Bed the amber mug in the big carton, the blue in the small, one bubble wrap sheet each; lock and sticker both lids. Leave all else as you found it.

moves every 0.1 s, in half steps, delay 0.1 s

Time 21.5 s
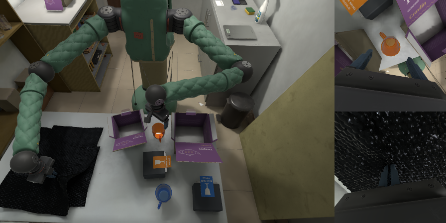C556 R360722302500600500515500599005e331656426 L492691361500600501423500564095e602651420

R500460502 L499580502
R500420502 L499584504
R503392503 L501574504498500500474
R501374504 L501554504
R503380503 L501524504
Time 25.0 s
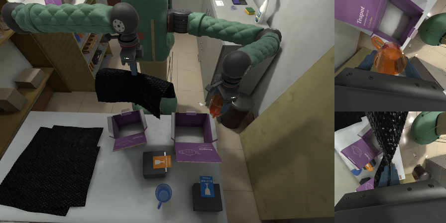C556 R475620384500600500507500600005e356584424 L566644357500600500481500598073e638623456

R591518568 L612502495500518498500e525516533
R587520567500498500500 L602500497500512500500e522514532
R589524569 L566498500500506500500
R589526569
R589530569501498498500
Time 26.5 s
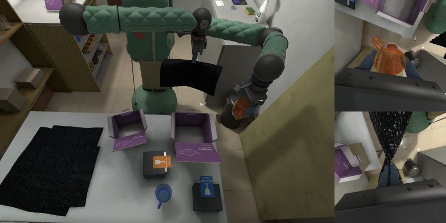C556 R539643430500600500503500600005e414581416 L587645356500600500490500600073e643626463

R494496501
hold
hold
hold
R497496505 L497494503
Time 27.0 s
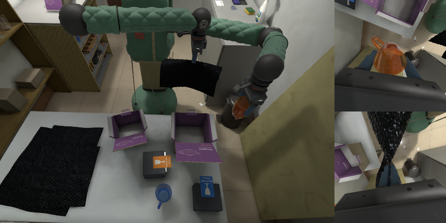C556 R539643430500600500502500600005e414581415 L587645356500600500490500600073e643626464

hold
hold
hold
R499498502 L499494502
hold
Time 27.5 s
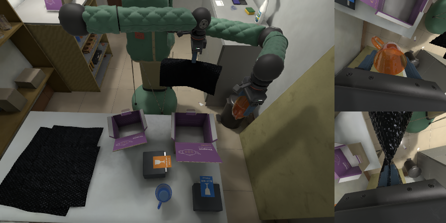C556 R539643430500600500502500600005e413581416 L586645356500600500490500600073e643626463

hold
hold
hold
hold
hold
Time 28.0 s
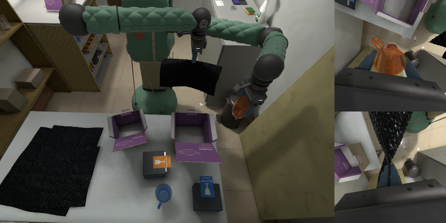C556 R539643430500600500502500600005e413581416 L586645356500600500490500600073e643626463

hold
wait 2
R497526464494498500500
R496554425488498501500
R493570407486500501500
R494568409484500500500e509532485
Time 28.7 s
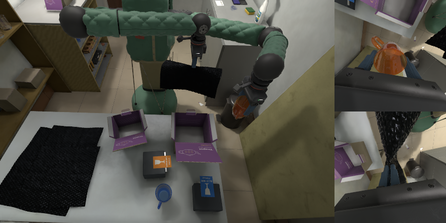C556 R539651420500600495502505600005e413585413 L586645357500600500490500600073e643626463

R495566406484500500500e511530487
R495564406482500500500
R494558402482500500500
R495548396479500499500
R495540388479500499500
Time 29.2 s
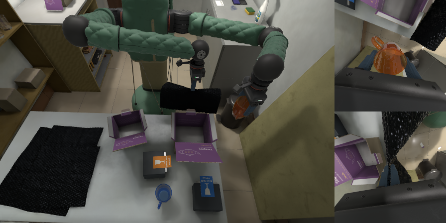C556 R538668394499598481502519598005e414592411 L586645357500600500490500600073e643625463

R493532390479500499500
R495524388483498498500
R494518386488498495500
R495516388494498491500e509546485
R494520392495496489500
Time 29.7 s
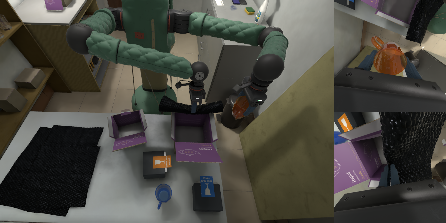C556 R537676364502595469502531595005e414599408 L586645356500600500490500600073e643625464

R496536408495496487500
R496560433497496486500
R498576459497496488500
R499580478498496492500
R499582488499498494500
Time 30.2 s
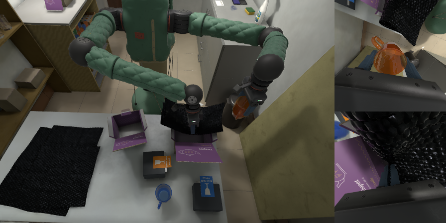C556 R537688346511594468502532595005e413611405 L586645356500600500490500600073e643625464

R498580492
R498578492
R499582494500500498500
R498578492
R497576495500500498521
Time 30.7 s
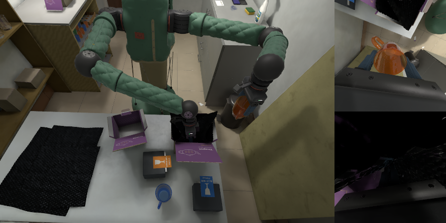C556 R537713343514594468502532595005e414627402 L586645356500600500490500600073e643625464

R497544497
hold
R499492504e515508501
R500484506e513504501
R500448510e509486502
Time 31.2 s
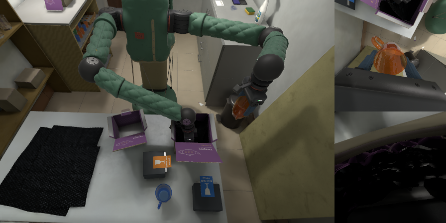C556 R537721342515593468502532595026e415629402 L586645356500600500490500600073e643625464

R499410513e501466504
R498386515e498450507
R496384517 L495486503
R499386519 L483454504
R499384521 L467418502e476470469
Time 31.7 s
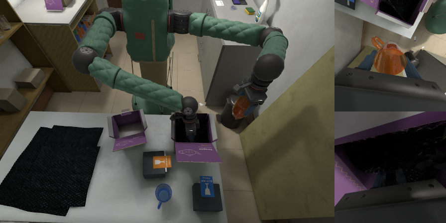C556 R537697345515593467502533594026e411614404 L586644357500600500490500600073e642625463

R496388526 L457398502e469448465
R489394530498498500540 L453396503e467422473
R478418536495490505540 L450396504e465406484
R468446537492480510540 L444404506e461404485
R462472536489474515540 L427426506e459430475
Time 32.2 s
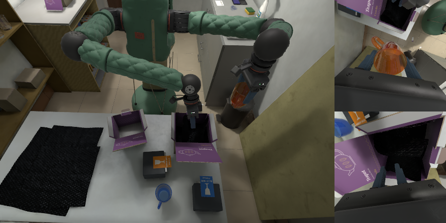C556 R534673352514593466497535594047e405600408 L575619357500600500490500600073e635604459

R459484533488470517539 L412454503e455444470
R459494533486468520500 L404494503e459460469
R456496531486470520500 L408524504498500500500e468482469
R457494533488470517500 L427556506e480510468
R459494535488468517500 L446582505e491528473
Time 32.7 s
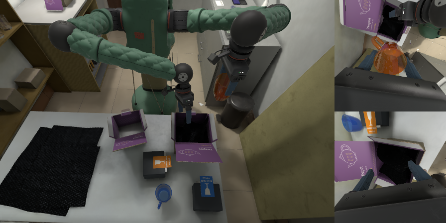C556 R524670360510590458467543584096e396592411 L553616357501600500490500600073e627595453

R459496533488468517500 L460594504e496536476
R461494532486470518500 L464596505e496538476
R458494531486470518500 L466596504e496540476
R457494533488470519500 L468596504e494538475
R455494534489472521500 L470596503e491538473
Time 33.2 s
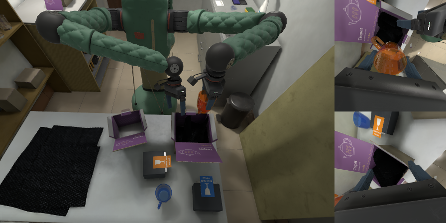C556 R514669368509586451440544567096e389586414 L544639358500600500490500600073e628602451

R451492537489472521500 L472592505e492538475
R452492539489472521500 L483558504
R452492539489472523500 L492516502
R452492539487472524500
R453494536487472524500
